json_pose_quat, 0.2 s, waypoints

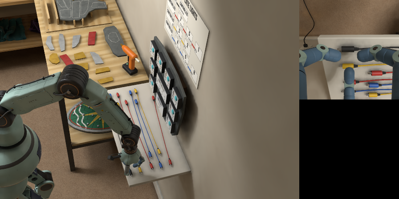R 469 -231 846, 0 1 -100, 51 86 0, 29, tips 0 -22 132, 19 11 133, -19 11 133. Base. Camera 168 -1186 2425, 24 63 -74, 95 -31 5
{"arm": {"position": [0.469, -0.231, 0.846], "rotation": [0.001, -0.266, -0.964, -0.002], "gripper": 0.029, "thumb": [0.000, -0.022, 0.132], "index": [0.019, 0.011, 0.133], "middle": [-0.019, 0.011, 0.133]}, "base": [0.000, 0.000, 0.000]}

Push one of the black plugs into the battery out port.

{"arm": {"position": [0.468, -0.232, 0.815], "thumb": [0.000, -0.022, 0.133], "index": [0.020, 0.011, 0.132], "middle": [-0.019, 0.012, 0.132]}, "base": [0.001, -0.001, 0.001]}
